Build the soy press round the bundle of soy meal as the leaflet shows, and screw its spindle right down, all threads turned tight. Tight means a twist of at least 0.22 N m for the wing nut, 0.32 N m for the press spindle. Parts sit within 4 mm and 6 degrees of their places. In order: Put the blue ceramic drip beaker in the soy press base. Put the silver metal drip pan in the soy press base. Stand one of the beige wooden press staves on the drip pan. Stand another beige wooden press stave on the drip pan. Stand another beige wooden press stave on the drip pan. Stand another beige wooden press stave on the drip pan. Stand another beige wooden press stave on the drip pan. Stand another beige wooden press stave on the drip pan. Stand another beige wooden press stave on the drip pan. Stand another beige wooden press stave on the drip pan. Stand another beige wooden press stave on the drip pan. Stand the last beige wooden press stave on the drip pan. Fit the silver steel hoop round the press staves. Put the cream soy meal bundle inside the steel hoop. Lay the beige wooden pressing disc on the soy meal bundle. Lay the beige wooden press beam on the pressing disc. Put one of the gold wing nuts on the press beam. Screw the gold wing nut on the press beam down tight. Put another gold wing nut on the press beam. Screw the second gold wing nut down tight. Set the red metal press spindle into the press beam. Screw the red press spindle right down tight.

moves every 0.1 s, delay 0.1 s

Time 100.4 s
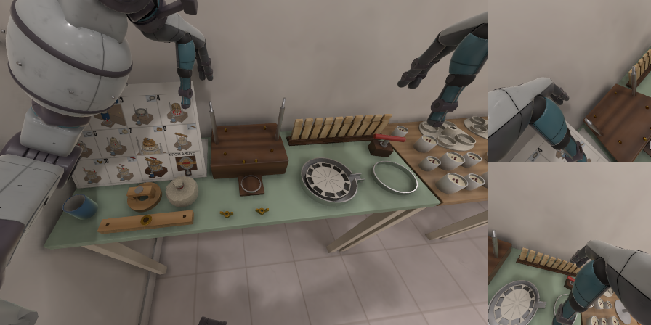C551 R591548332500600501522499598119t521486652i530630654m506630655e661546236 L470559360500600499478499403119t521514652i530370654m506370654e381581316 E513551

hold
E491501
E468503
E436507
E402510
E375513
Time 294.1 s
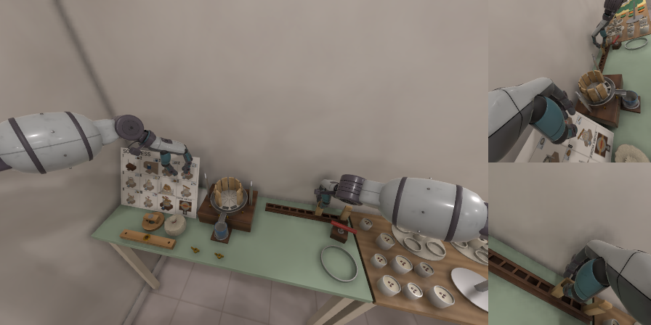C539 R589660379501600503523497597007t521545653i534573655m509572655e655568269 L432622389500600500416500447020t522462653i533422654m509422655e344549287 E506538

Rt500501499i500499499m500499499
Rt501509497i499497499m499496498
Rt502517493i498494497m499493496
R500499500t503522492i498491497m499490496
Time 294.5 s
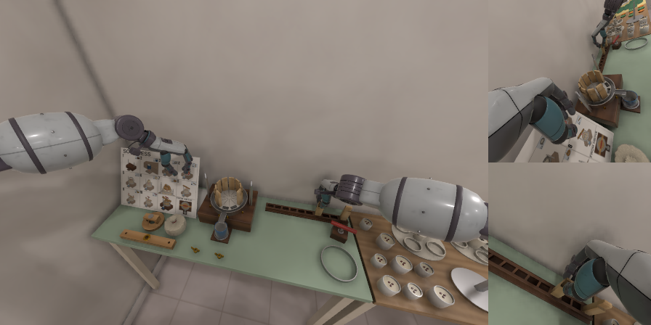C539 R589660379501600503523497597005t521546653i534571654m509570655e655568269 L432623389500600500416500447020t522462653i533422654m509422655e344549287 E506538

R500492500i498490496m499490495e502493499
R498483500e502490499
R489472500500498500500t502520493e502488501
R477466498500495500500e500487505
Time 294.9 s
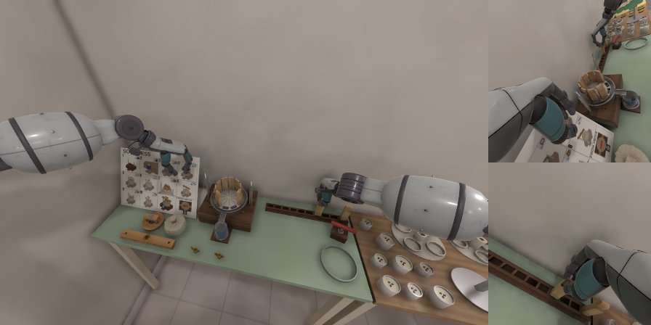C539 R589657379501600504523496597002t521547653i533571654m509570654e655566269 L432623389500600500416500447020t522462653i533422654m509422655e344549287 E506538

R462465498500493500500e496489512
R451466499500491500500e491490519
R445471498499490500500e486492524
R442474497499490500500e484493526
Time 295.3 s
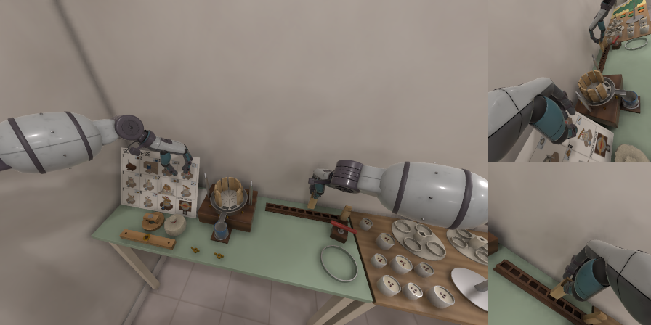C539 R574643378501600504513496599002t521547653i533571654m509570654e654561273 L432622389500600500416500446020t522462653i533422654m509422655e344549287 E506538

R442475497500490500500e482494528
R442478497500490500500e480495529
R442477498500489501500e478493530
R442475498500489501500e476491530
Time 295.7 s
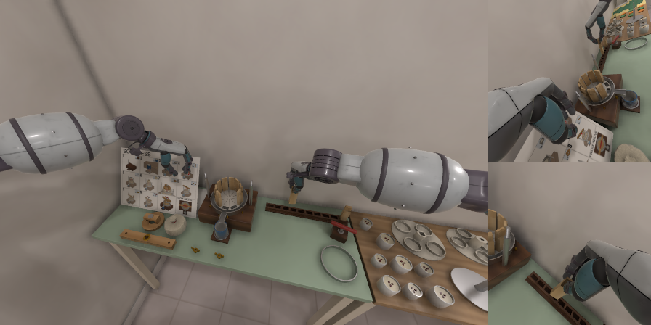C539 R550632377500600504498496600002t521547653i533571654m509570654e646559285 L432623389500600500416500447020t522462653i533422654m509422655e344549288 E506538

R443478496499490500500e474493531
R442476497500490500500e471491531
R442477497500489500500e469490531
R442478497500489500500e467490530
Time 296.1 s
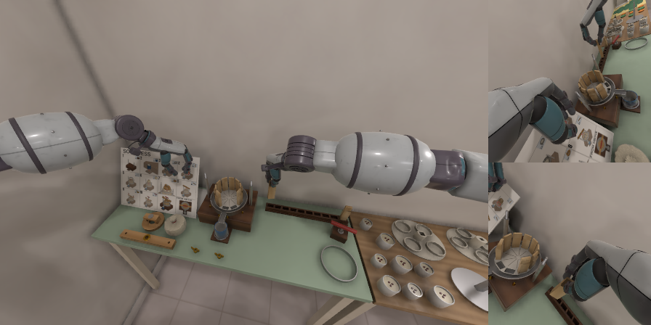C539 R525622376500600504483496598002t521547653i533571654m509570654e635555298 L432623389500600500416500447020t522462653i533422654m509422655e344549287 E506538

R441480497500490501500e465492529
R441481498500490501500e463492528
R442491497500489500500e462497527
R448504497500490500500e464504523
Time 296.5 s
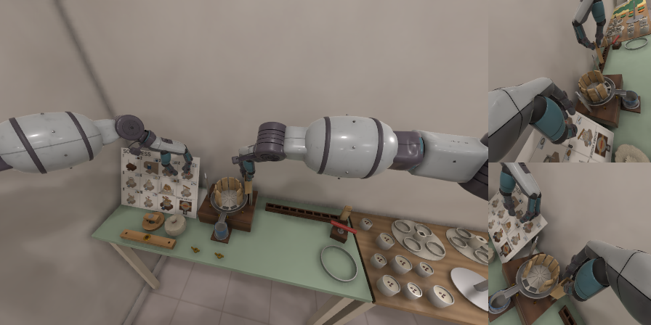C539 R500614375499600504468496595002t521547653i533571654m509570654e620551311 L432623390500600500416500447020t522462653i533422654m509422655e344549288 E506538

R468520499500494501500e477512513
R490532501e492519503
R503540500e500525497
R505539501501500501500e501524496
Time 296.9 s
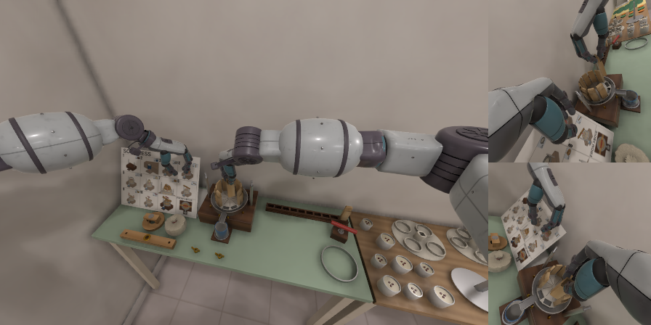C539 R486618374499600503459497591002t521547653i533571654m509570654e610555317 L432623389500600500416500446020t522462653i533422654m509422655e345549287 E506538

R504532501e501519497
R502525500e501515498
R500513500
hold
